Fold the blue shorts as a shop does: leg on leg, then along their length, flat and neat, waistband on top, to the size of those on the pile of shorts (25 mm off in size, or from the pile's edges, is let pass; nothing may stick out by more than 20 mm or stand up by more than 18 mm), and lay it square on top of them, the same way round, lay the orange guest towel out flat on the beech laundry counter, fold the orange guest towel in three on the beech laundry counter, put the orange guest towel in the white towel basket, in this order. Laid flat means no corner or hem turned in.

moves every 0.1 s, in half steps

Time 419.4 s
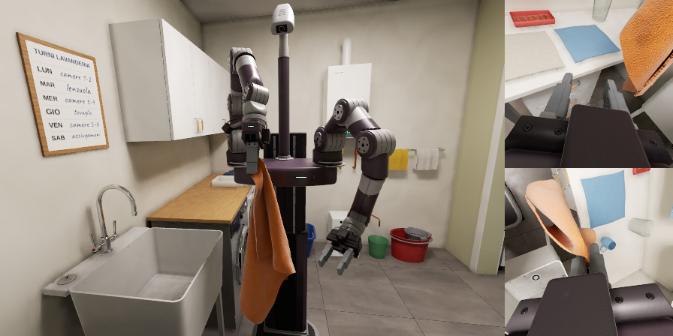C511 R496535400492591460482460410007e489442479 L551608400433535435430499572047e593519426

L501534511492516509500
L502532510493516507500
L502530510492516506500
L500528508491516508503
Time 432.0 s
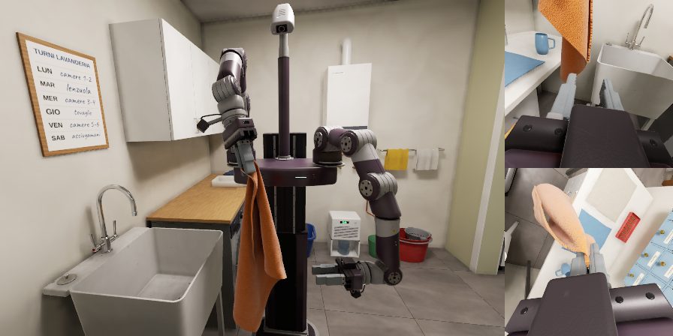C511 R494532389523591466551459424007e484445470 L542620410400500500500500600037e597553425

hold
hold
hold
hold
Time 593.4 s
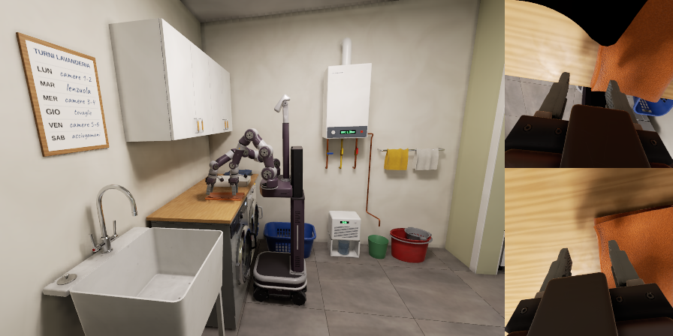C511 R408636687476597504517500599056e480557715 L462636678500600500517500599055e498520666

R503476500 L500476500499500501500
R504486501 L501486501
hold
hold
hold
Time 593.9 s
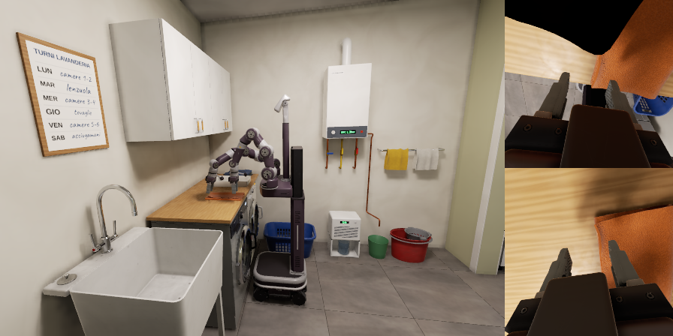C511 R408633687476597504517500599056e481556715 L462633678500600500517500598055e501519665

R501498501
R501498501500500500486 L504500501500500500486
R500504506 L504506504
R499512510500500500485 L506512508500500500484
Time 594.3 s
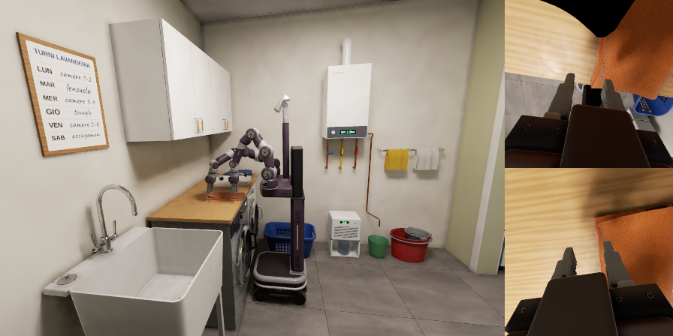C511 R408634688476597504517500599029e480556715 L462634678500600500517500598029e500519666

R498518514 L509518511
R497520516499500499486 L511522512500500500486
R496520513 L509524511
R496518510 L506522508
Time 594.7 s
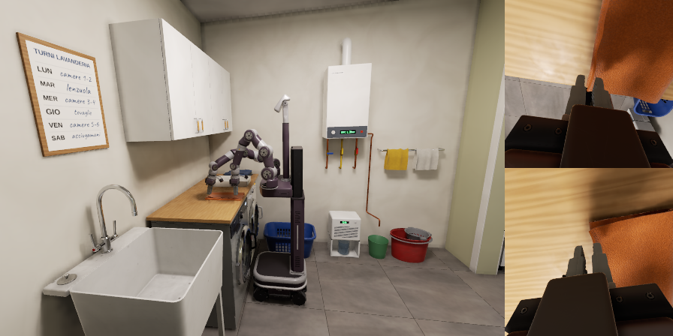C511 R407639690477597504517500599014e479558717 L464639680500600500517500598014e497521668

R499518507500500500500 L506520505
R500518506500502500496 L504518504501500499496
R502518504 L503518503
R500516503500500500500 L503518503
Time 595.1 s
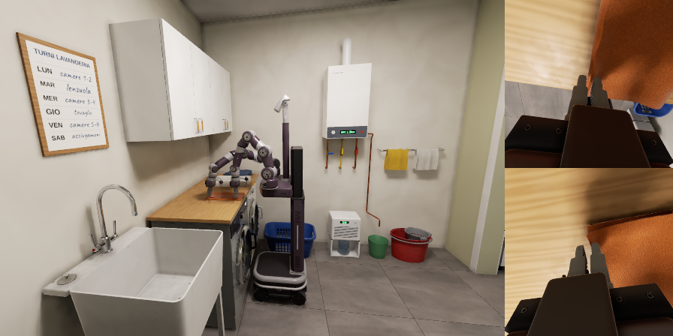C511 R407643691478597504518500598010e478560717 L464644680501600500517500599009e494524669

R500516503 L503518503
R501514501500500500497 L503514503
R503514503 L503512503
R503510503 L503508503499500501503
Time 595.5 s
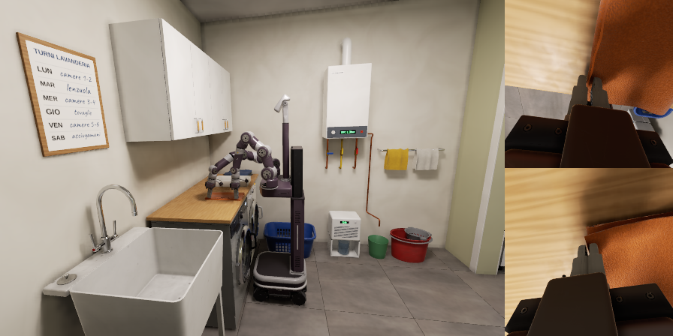C511 R406646691478597504518500598004e477562716 L464647681501600500517500598009e491526670

L503504500499500501503
L501500501500500500495
hold
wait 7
R503500503 L503500500
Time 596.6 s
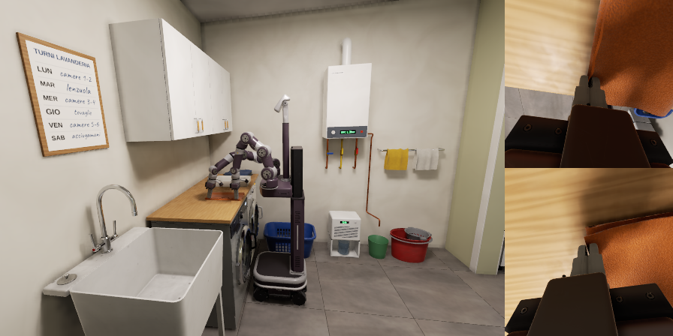C511 R406647691478597504518500598004e477563716 L464647681501600500517500598004e491526671

R503506503 L503504500
R501510501
R501510501 L501504501
R501510501 L501504501
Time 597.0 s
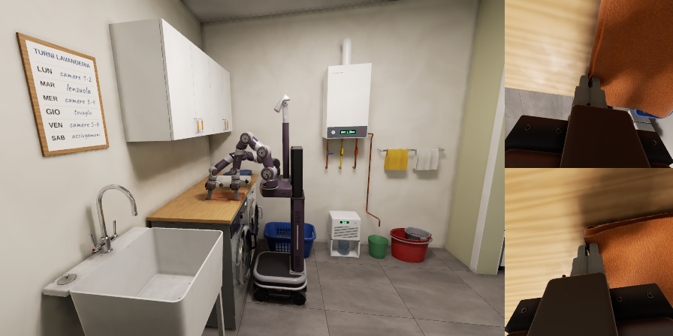C511 R406649692478597504518500598004e476564716 L464648681501600500517500598004e490527671

R501512501 L501506501
R503512500 L501504501
R503512500 L501506501
L501506501
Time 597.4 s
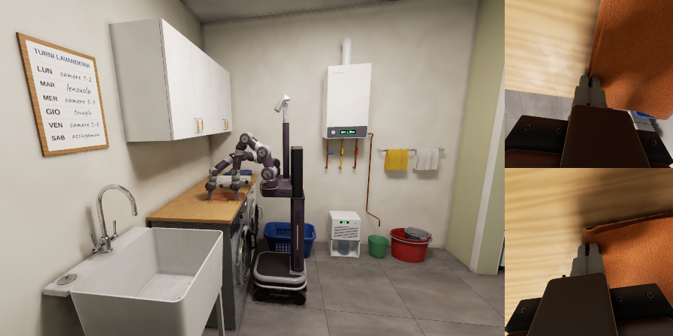C511 R407650692477597504518500598004e476565716 L464649681501600500517500598004e489528671

hold
R503512500 L503504500
hold
L501506501
hold
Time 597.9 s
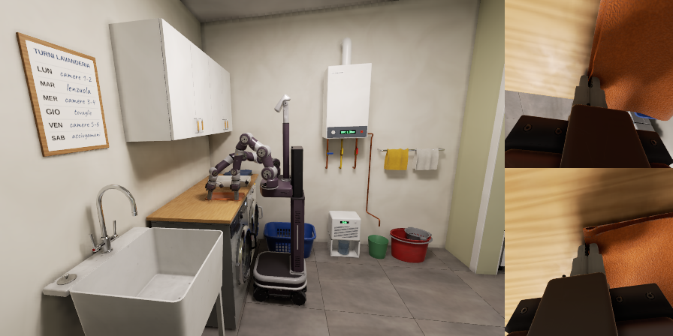C511 R407650692477597504518500598004e476565716 L464650681500600500517500598004e488528672

hold
L501504499
hold
hold
R503500500499500499504 L503494500500500500504
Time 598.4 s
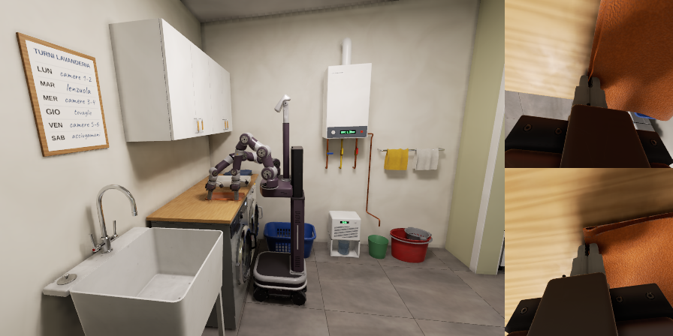C511 R407650692477597504518500598005e476565716 L464650681500600500517500599004e488528671

R504488498 L501484499
R506478500499498499500 L501476499499500501500
R507470498499498499515 L501470501499500501515
R507468501 L503470503
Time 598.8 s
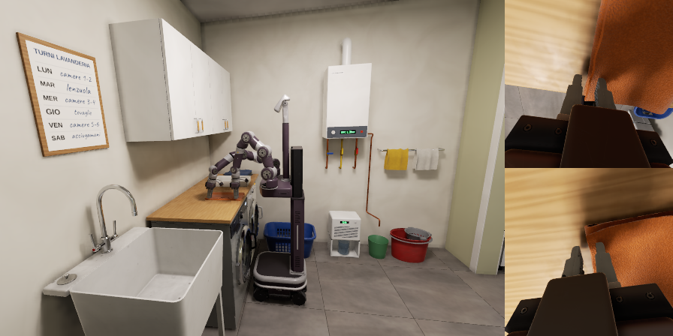C511 R407646691478598503517500599022e477562717 L464645681500600500517500599022e492525670

R510472504500500503514 L503474505500500500514
R512476505 L500476506
R512476505500500503514 L500476508500500500514
R513478506 L500478508
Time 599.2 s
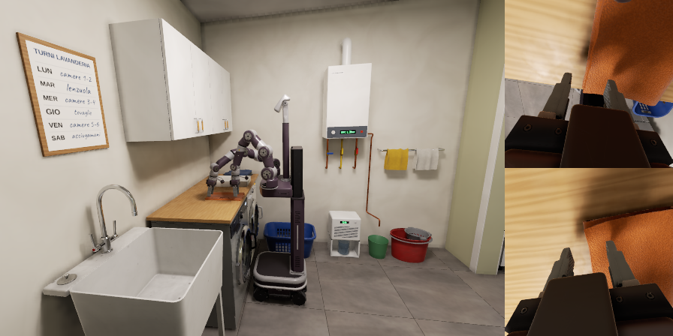C511 R409641692476597504517500599050e479557717 L464640682500600500517500599050e496522669

R515480508500500503514 L499480510500500500514
R513484506 L500484508
R510486504 L502486507
L502492504
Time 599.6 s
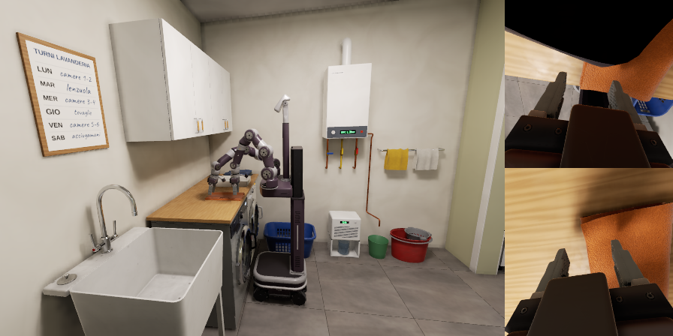C511 R411638693475597504517501599064e481552718 L464637683500600500517500599064e498521669

R503496503
hold
hold
L503498503
R503498503 L503498505 B500501500
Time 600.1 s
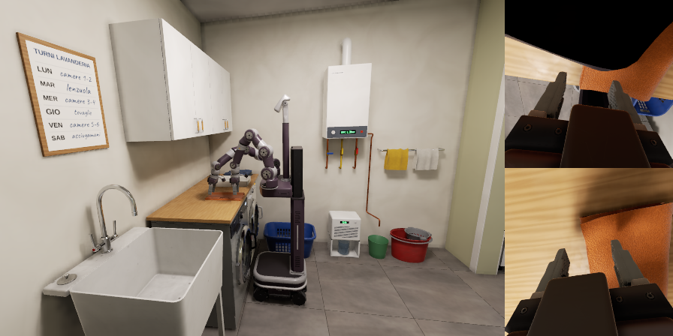C511 R411638693475597504517501599064e482552718 L464637683500600500517500599064e498521669

R503498508 L503498508 B500503500
R504498514 L505500512 B500506500
R505498518 L504500517 B500509500
R505498521 L505498521 B500511500
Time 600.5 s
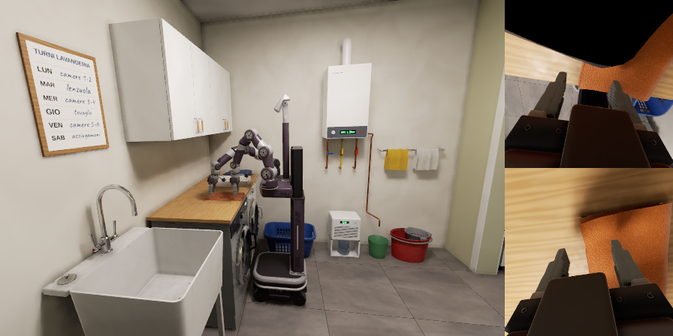C511 R411638693475597504517501599064e481551717 L464637684500600500517500599064e498521668

R507498525 L507498525 B500513501
R507498528 L507498528 B500514501
R507498531 L507498531 B500515501
R507498531 L506498532 B500516500
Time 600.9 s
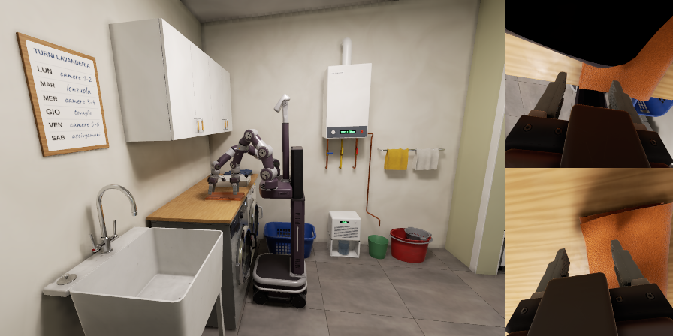C511 R411638693475597503516501599064e481548715 L464637683500600500517500599064e497521665

R506498532501502501500 L508500534 B500516500
R508498534 L507500531 B500516500
R507498531 L507498531 B500515501
R507498528 L507498528 B500514501
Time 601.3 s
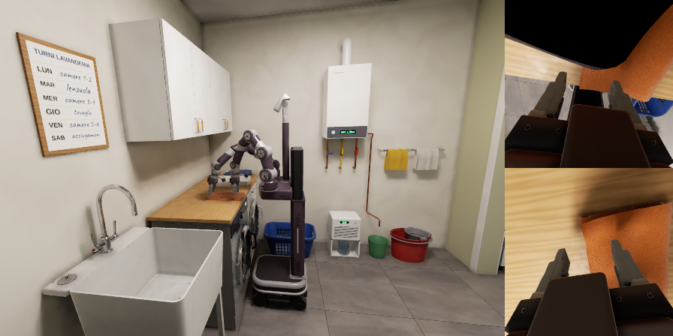C511 R411638693475597504517500599064e481545711 L464637683500600500517500599064e496522662

R507498525 L507498525 B500512500
R505498521 L505498521 B500510500
R505500518 L504498517 B500508500
R505498512 L505498512 B500506500
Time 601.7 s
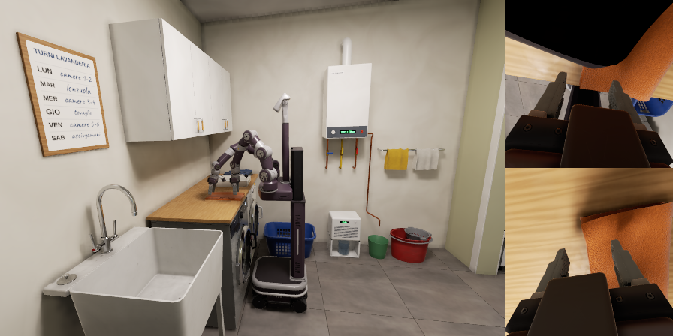C511 R411638693475597504517500599064e480544709 L464637683500600500517500599064e496523659

R502498507
L503500503
R503498503
hold
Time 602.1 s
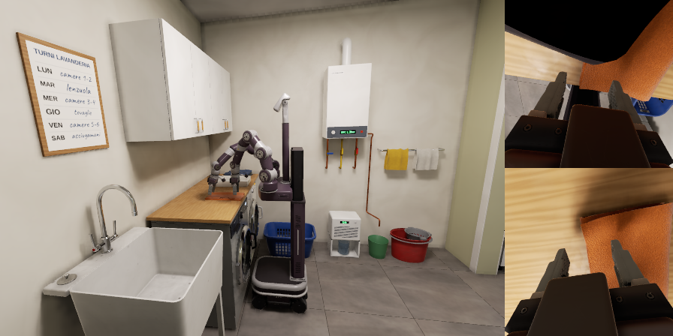C511 R411638693475597504517500599064e480543709 L464637683500600500517500599064e496523659

hold
hold
R500506500506500500497 L501508501506500500497
R500512500510500501500 L500516503510500501500
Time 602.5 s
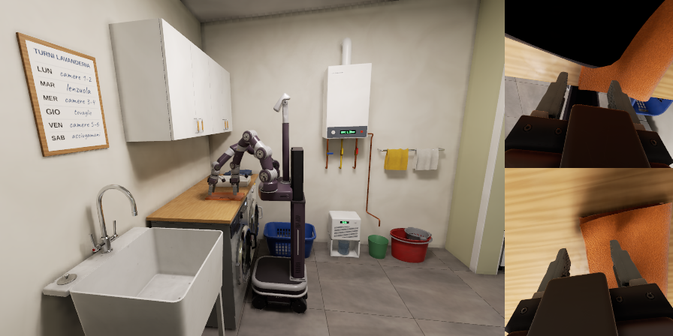C511 R411639693475597507517498598061e480544709 L464639683500600502517498599061e495523659

R500518500513500501500 L500524503513500501500
R503522500513498501495 L500526503513500501495
R501522499513498501500 L500526503513498501500
R501520501510500501500 L500522503511498502500
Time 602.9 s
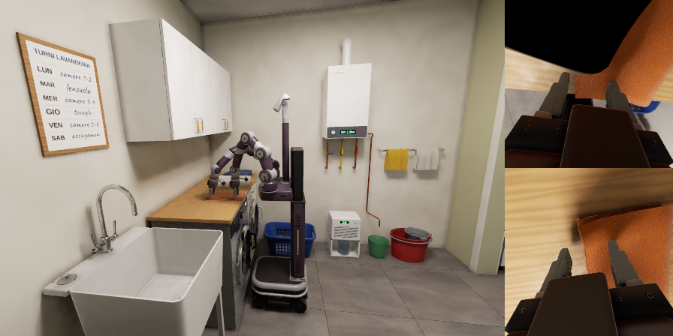C511 R411644693475596515516489598056e479548705 L463644684500599511516489598056e492526659

R501518501507500501500 L500518500509500502500
R503516500 L501516501
R503514500 L501516501
R501514501 L501514501
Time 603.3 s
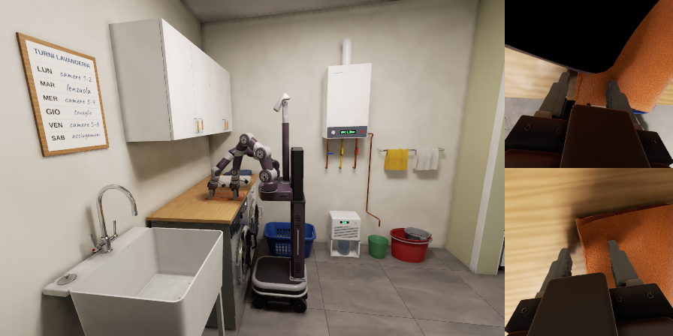C511 R411647693475595517516487598056e477550704 L463648684499599514516487598056e490528659

R501512501 L501512501
R501508501 L501508501
R501504501
hold
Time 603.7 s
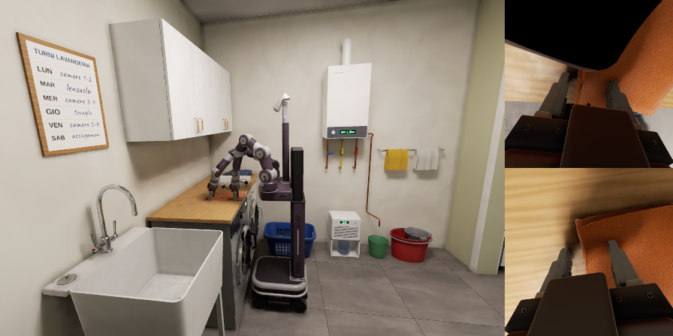C511 R411649693475595517516487598056e477552704 L463649684499599514516486598056e489529660

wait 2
R503500500 L503500500
R503502500 L503502500
R503504500 L501502501
R501506501 L501502501
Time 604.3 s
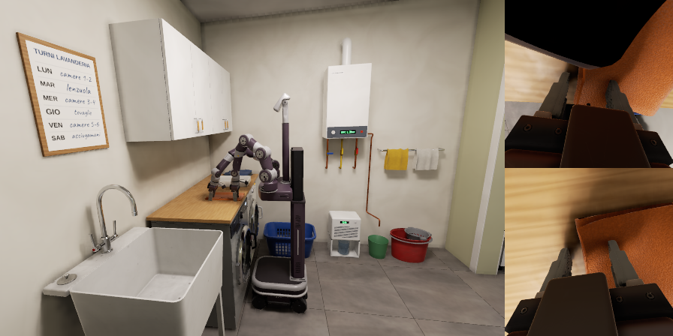C511 R411650693475595517516487598056e477552704 L463650684499599514516486598056e488530660

R501506501 L503502500
R501506501
R503506500 L501500501
L501502501
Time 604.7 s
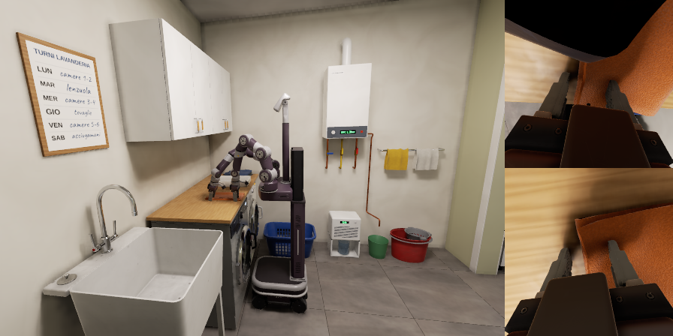C511 R411650693474595517516487598056e476553703 L463650684499599514516486598056e488530660

hold
hold
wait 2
R503504503 L501502501
hold
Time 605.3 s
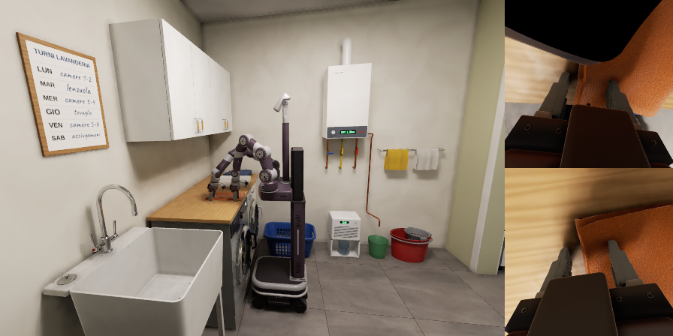C511 R411650693474595517516487598056e476553704 L463651684499599514516486598056e488530660

hold
R503504500500500500495 L501502501500500500495
hold
R503506500501500499491 L501502499503500500494
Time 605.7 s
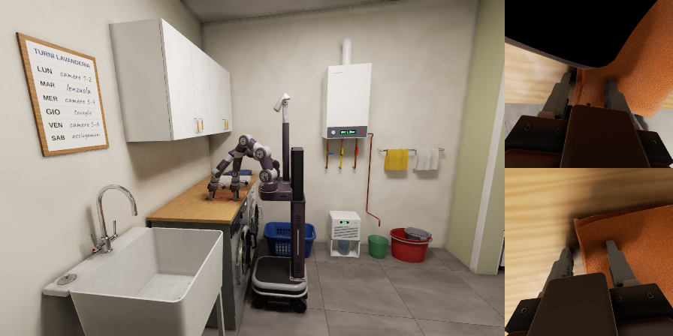C511 R411650693474595517516487598051e476553703 L463651684499599514516486598051e488531660

hold
R501504499501500499495 L501502496504500498492
L501504496504500498500
R501504499503500500490 L501504496506500500496
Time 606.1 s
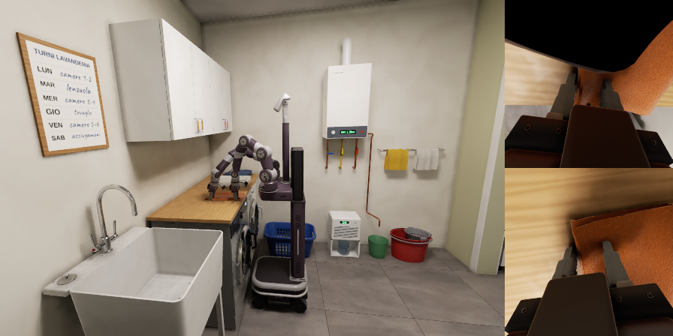C511 R411650693475595519516485598041e476553703 L463651684500598518516482597038e488531659

R503504497503500500490 L503502497504500501500
R503506497503500500497 L503502497506500500493
R501506499504500498500 L503502497506500500500
R501504499507500498492 L503504497504500498495
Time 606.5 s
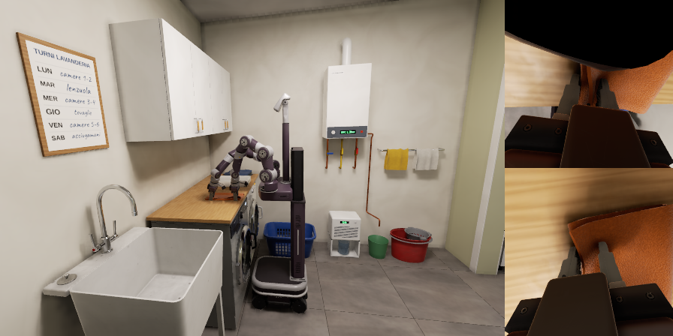C511 R411650693476594522516482597029e476554702 L463651684500597523516478596028e490532656

R501504499507500498500 L501502496
R501506499506502500495 L501502496501500499493
R500504497504502501500
R501504496503500500492 L503504497500500500492
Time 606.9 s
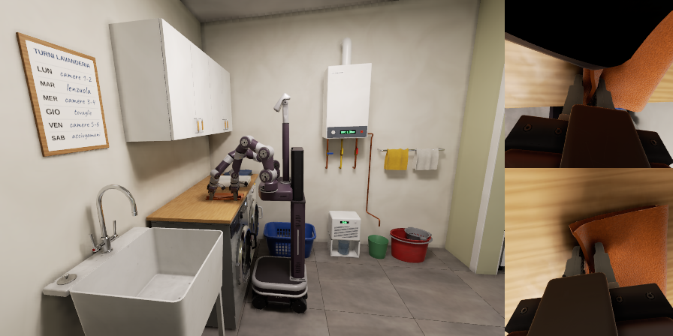C511 R411650693476593527516476596019e476556700 L463650684501597525516475596019e490532655

hold
hold
hold
R501504499500500500493 L503502497497500500492
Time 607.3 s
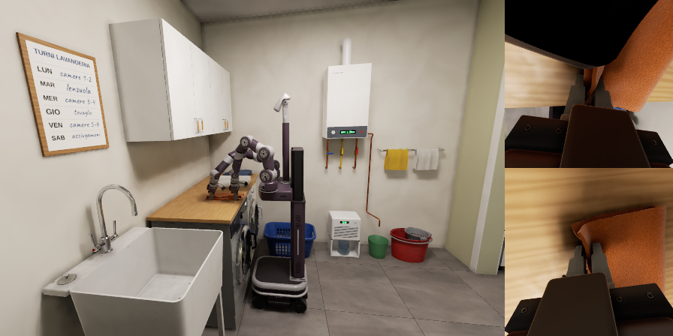C511 R411650692477593528516476596013e476556700 L463650684501597525516475596015e490532655

R501504499500500500493 L503504497497500500492
R500506500 L501506499497500500493
L501504499499500499493
L503504497499498499494
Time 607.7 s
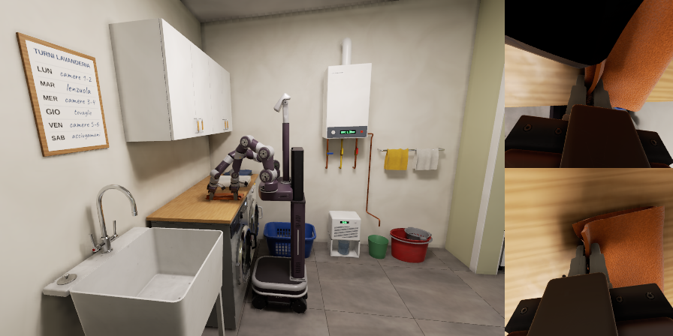C511 R411650692476593528516475596009e476556700 L463650684501597525516476596013e490532655

hold
L501504499499500501500
hold
hold
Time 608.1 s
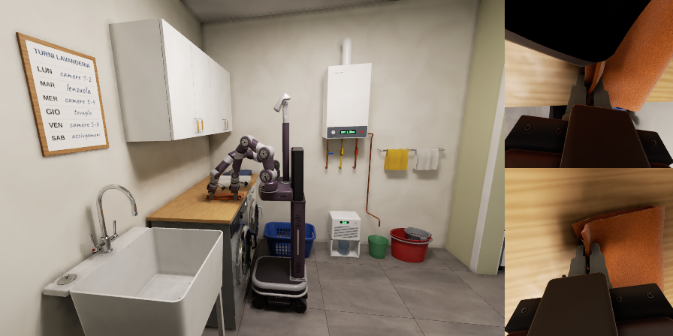C511 R411650692477593528516475596009e476556700 L463650684500597525516476596013e490532655

hold
R501498501497500500500 L503498500
R500492503 L503492500
R502486504497502500500 L501486501496500499500
R502482504496502502500 L503482503
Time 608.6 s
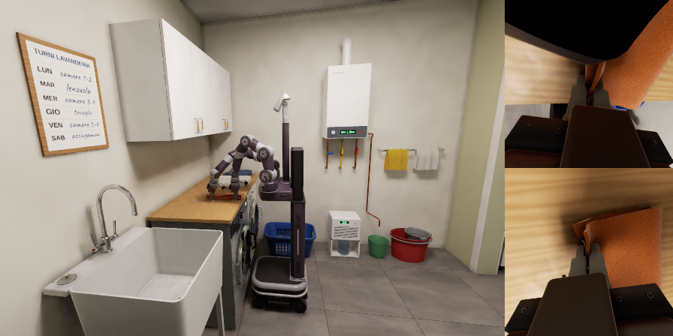C511 R411648693477593527516476596008e476555700 L463648684500597524516477596012e491531655

R503478505 L504478504
R503474508497500500500 L503476505497498500500
R503474508497500500500 L503474508
R502472510497500500500 L502474513497500500500
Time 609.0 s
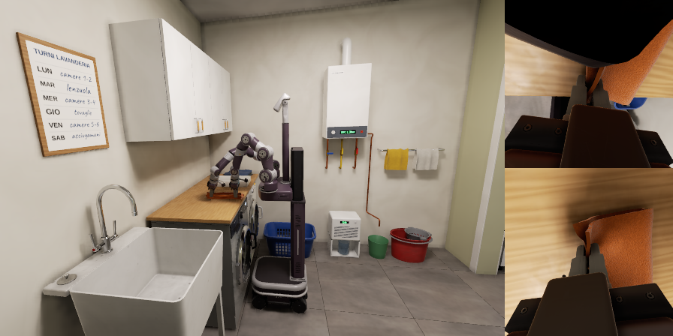C511 R411644694476594525516479596007e478551702 L463644685500598522515479597012e493527655

R502472515497500500500 L502472515497500500500
R502470518496500502500 L502472518497500500500
R502472518496500502500 L504472520497500500500
R502474518497500500500 L504474517497500500500
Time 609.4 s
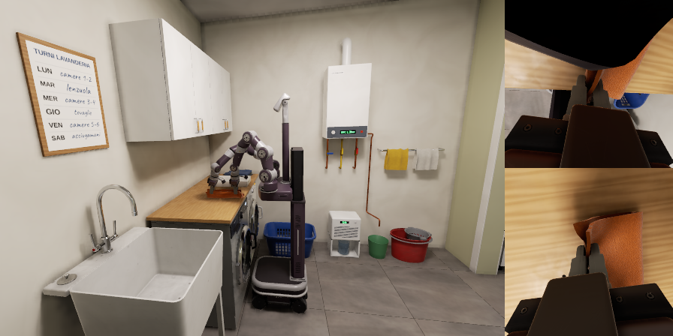C511 R411638697476594522516482597007e480546706 L463638688500598519515481597012e496524656

R502476515497500500500 L502476515496500502500
R502480513497500500500 L502482513
R502488507 L502490507497500500500
hold
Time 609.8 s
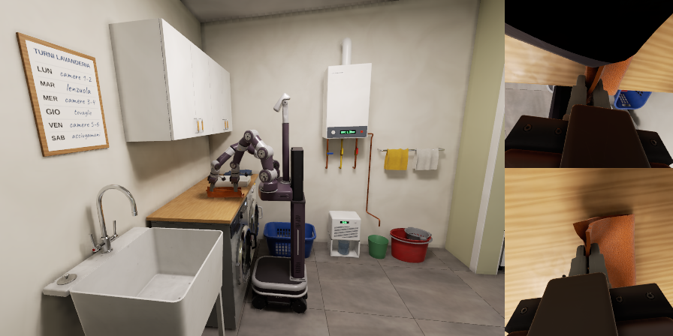C511 R411635700476595520516483597007e481543708 L463635691499599517516483597012e498522656

hold
hold
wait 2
L504498501
hold
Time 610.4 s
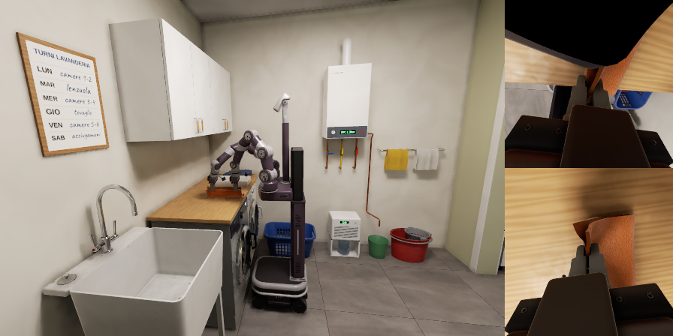C511 R411635700476595520516483597007e481543708 L464635691500599517516484597012e498522657

L503498500
hold
hold
R502494510499500501500 L505494510
R504490520 L504488520
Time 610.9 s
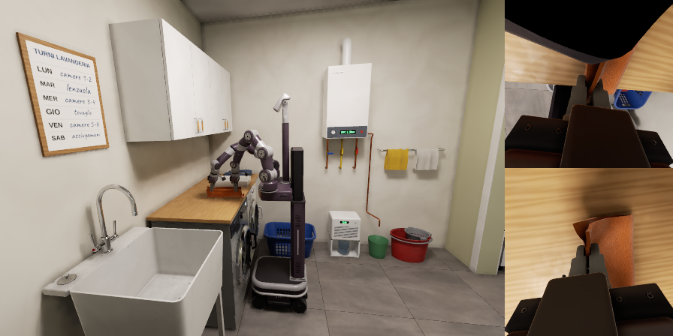C511 R411634701476595520516484597007e481543708 L464634692500599517516484597012e498522657

R504484528499500501500 L506484529
R503482532497500500500 L506482532
R503480535 L506482535499500501500
R505480537499500501500 L506482538
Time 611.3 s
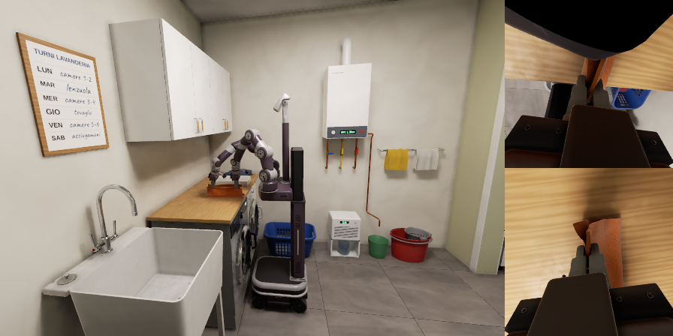C511 R412631708475595519516485598007e483539712 L464631698499599515516485598012e499522659

R503480535 L506482538
R503482532499500501500 L505480534
R503484527 L506484527499500499500
R503488521 L505488521
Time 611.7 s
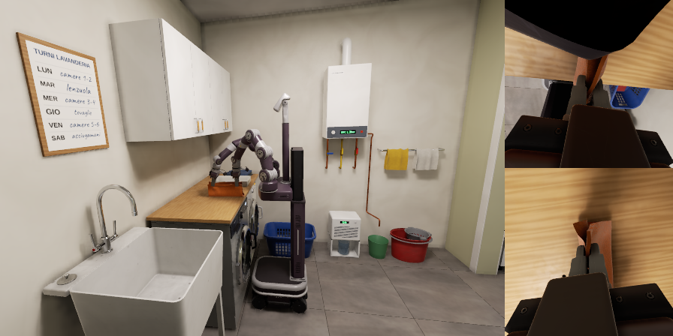C511 R412627714475595518516486598007e485536716 L465627705499599514516486598012e500521661

R502492513 L503492511
hold
L503498500
hold
